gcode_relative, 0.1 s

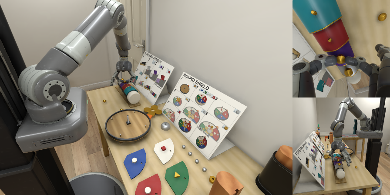R 407 535 107, -3 1 -100, -95 30 3, 17, tips 0 -22 157, 30 95 176, 0 19 159, -30 95 176. Base. Camera 240 -549 657, 25 81 -53, 96 -30 0

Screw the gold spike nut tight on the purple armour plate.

G91 G1 X0.0 Y-0.4 Z2.4 A0.0 B0.0 C0.0 S2.6
M100 (thumb) 0.0 -5.2 2.7
M100 (index) 0.0 -1.1 0.1
M100 (middle) 0.0 7.7 4.5
